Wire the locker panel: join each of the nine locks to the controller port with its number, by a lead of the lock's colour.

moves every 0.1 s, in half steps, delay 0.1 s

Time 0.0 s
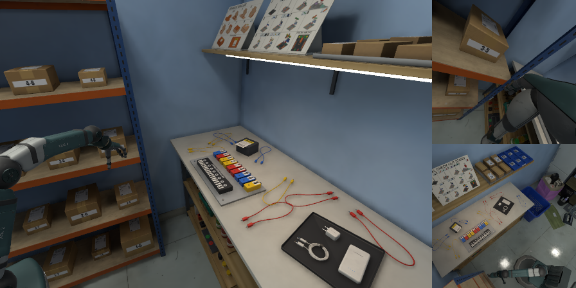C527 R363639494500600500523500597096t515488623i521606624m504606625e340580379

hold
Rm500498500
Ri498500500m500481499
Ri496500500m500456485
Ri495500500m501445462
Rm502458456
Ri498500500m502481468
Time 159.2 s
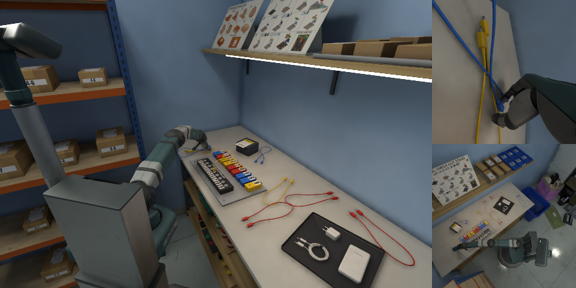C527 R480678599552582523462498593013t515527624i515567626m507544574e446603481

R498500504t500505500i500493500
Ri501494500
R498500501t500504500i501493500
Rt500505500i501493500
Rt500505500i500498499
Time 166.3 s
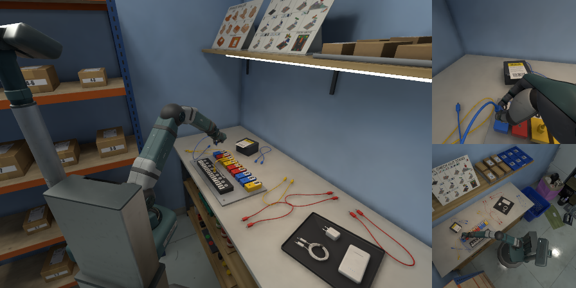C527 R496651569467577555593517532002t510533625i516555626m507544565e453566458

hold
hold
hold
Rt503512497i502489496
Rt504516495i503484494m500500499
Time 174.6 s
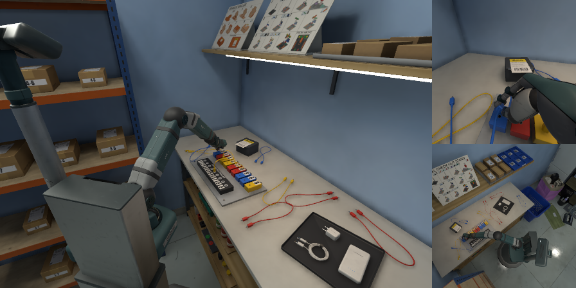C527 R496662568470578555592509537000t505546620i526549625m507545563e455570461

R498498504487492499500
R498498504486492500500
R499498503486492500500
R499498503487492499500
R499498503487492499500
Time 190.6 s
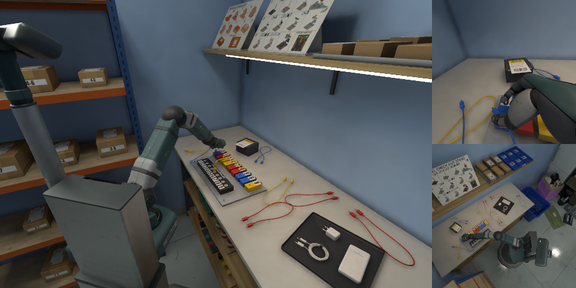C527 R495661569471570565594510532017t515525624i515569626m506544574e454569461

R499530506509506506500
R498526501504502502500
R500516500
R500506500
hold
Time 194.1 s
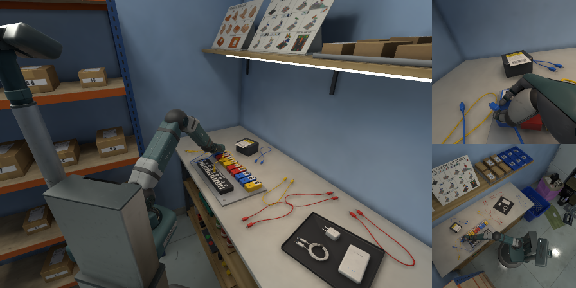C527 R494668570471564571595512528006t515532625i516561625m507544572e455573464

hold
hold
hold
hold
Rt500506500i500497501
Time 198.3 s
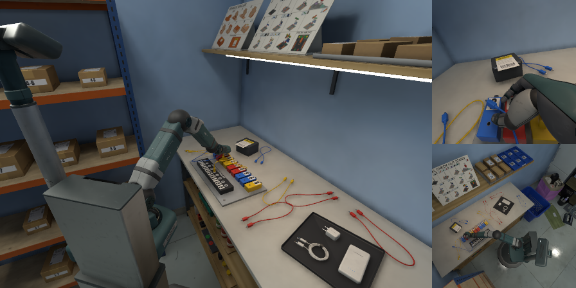C527 R504668566475564572597513522017t515524624i515569626m506544574e459573462

R498496501
R498488501
R498478501
R500476500
R500484500
hold
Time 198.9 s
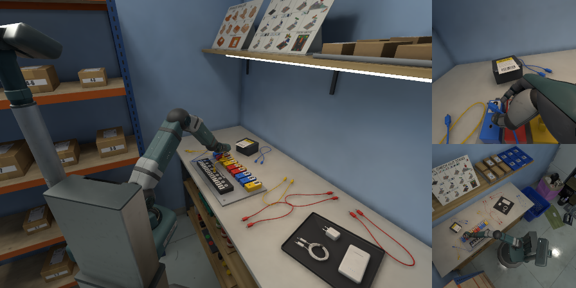C527 R504664566475564572597513522017t515524624i515569626m506544574e458571461

hold
R499500506503502501500
R499500513505504504500
R498508520509506506500
R501516523511506507500
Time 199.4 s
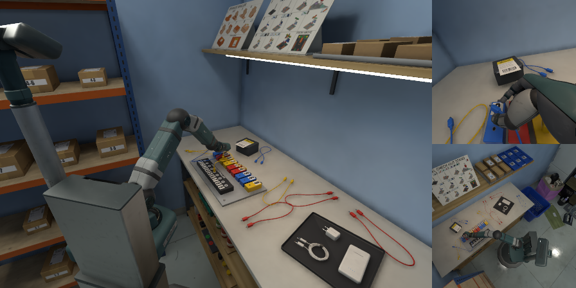C527 R503664568475562574597514521017t515524624i515569626m506544574e458572461

R501522516508504505500
R502522506504502502500
R500514500
hold
Ri499501500
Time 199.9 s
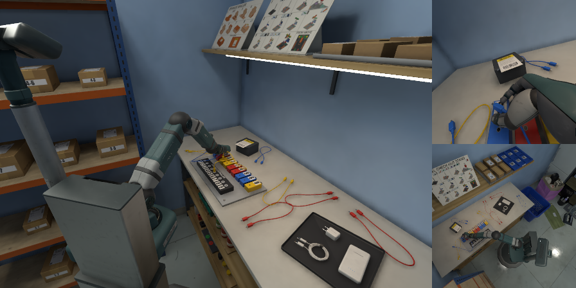C527 R503668571475557578597516519016t515524624i516568626m506544574e459576464

R500502500498500501500
hold
hold
hold
hold
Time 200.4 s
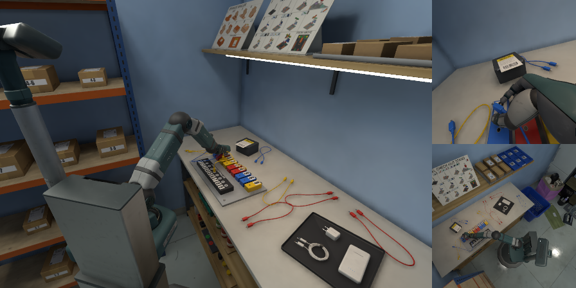C527 R503668571475557578597516519016t515524624i515568625m506544574e459576464

Ri499502500
hold
Rt500505500i500496500
hold
Rt500505500
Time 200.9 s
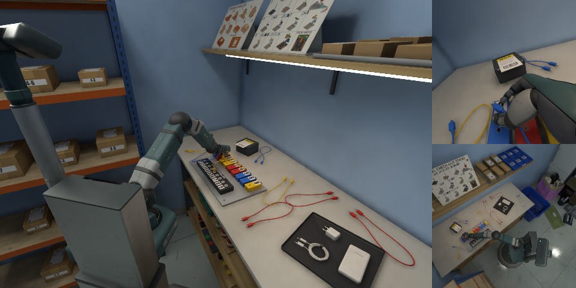C527 R503668571475557578597516519014t515527624i515567626m506544574e459576464

Rt500505500i500494500
hold
Rt500504500i500494500
R500500500t499504500i500493500
Rt500504500i501493500
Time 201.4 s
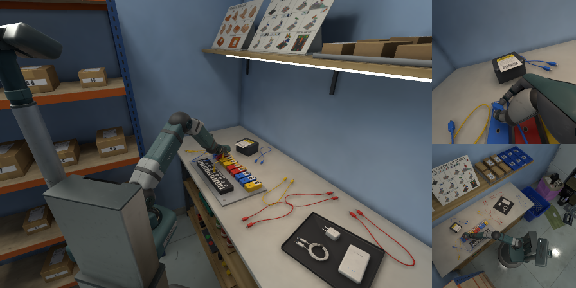C527 R504668571475557578597516519005t515533625i516562626m506544574e459576464

Rt500503499i500495498
R498500501t501509497i501491496m500500498
Rt502512496i502489496m500500497
Rt501507498i501494498
Rm500500497
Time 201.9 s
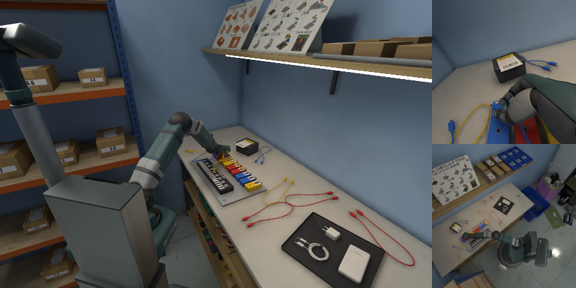C527 R503668571475558578597516519002t515534624i516558626m506544572e459576464

Rm500500497
Rm500500497
hold
R500494500m500500497
R500482500
R500470500498496497500
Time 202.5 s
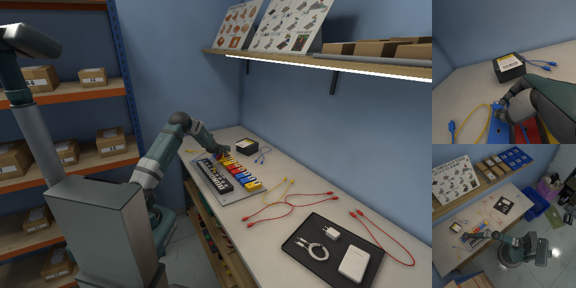C527 R503668571475558578597516519002t515534624i516559626m506544569e459576464

R502462503491492489500m500500497
R504462507488486484500
R504468510483482480500
R504476510482480478500
R504478510481478477500
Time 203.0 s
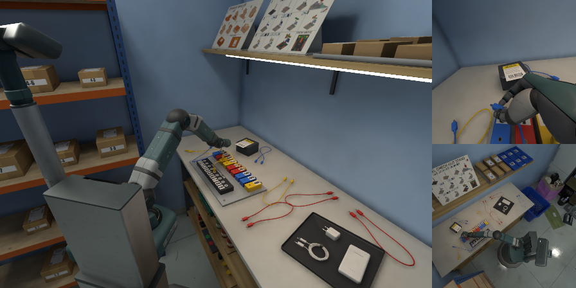C527 R504659572475565572596509526002t515534624i516559626m506544565e457572462

R504478510481478477500
R502478511482478478500
R502478511482478478500
R504478510482478478500
R504480510483476480500
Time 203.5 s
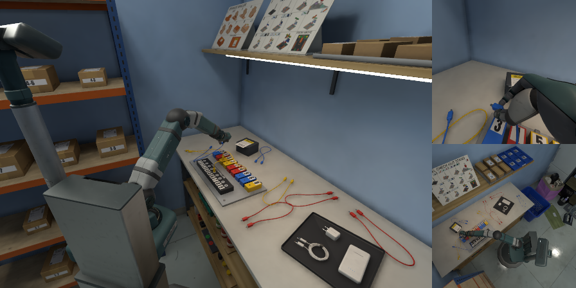C527 R505654574477582553589496545002t515534624i516559626m506544564e457572462

R502480511483476480500
R501480509483476480500
R500482507484476479500
R500484507484476479500t502507498m500501499
R497486507483474480500
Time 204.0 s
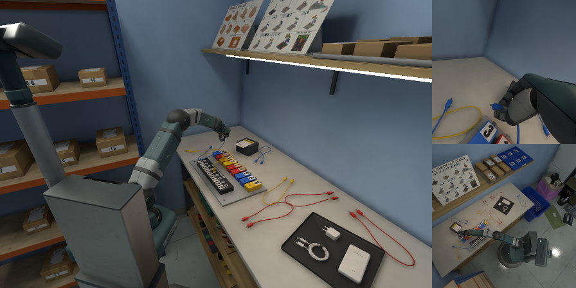C527 R506649575485593534575489565002t515534624i516559626m506544564e457573463

R495488503483474480500
R491490501484474482500
R490492499484474482500
R489496497484474482500
R485498495485474484500
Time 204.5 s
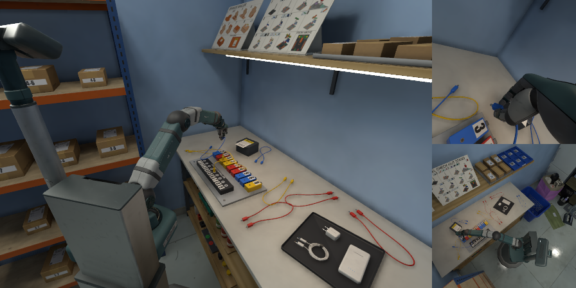C527 R505646575499599515553488584003t516534624i516559626m506545563e457575464

R484498493487472482500
R485498495487472482500
R487498494485472484500
R484500493485472484500
R484500493487472482500
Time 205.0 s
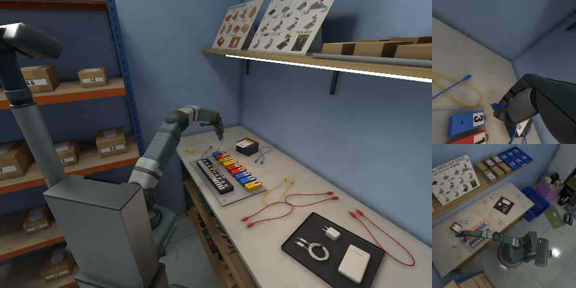C527 R502645573513599502527494596003t516534624i516559626m506545563e455575465

R483500492485472484500
R486500492485472484500
R486502492488472484500
R486506492488472484500
R487516494489474486500
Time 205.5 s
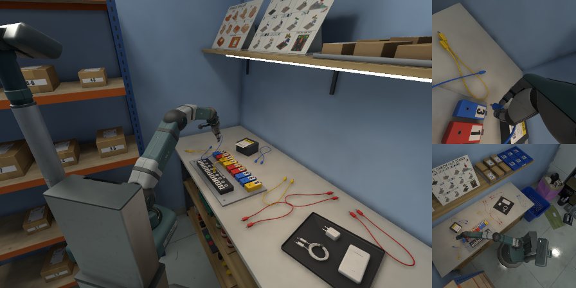C527 R499646571529595495500505600003t516534624i516559626m506545563e453574465

R490530495489476486500
R490542495490478488500
R492552495491480489500
R496552498493486493500
R497542499495492496500
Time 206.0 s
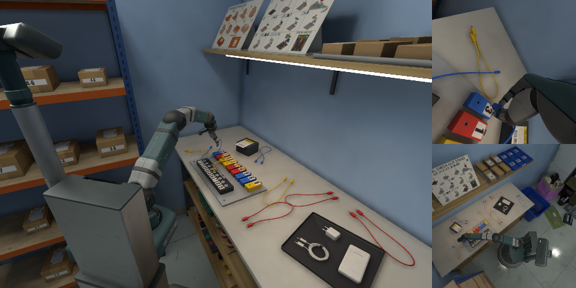C527 R496653570541591494481515597003t516534624i516559626m506545563e452576467

R497524499499496498500
R499508498499498498500
hold
R500500500500500500500
hold
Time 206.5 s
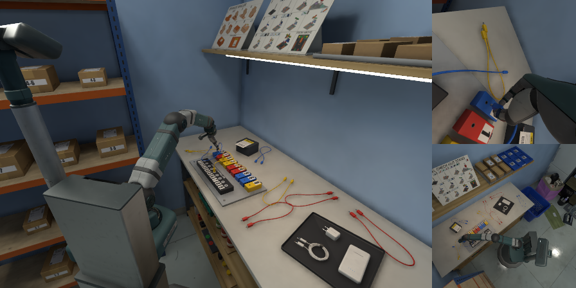C527 R496660569545589494475518595003t516535624i516559626m506545563e452578468

R497502499
R494508499
R494510499
R497510499
R499508498
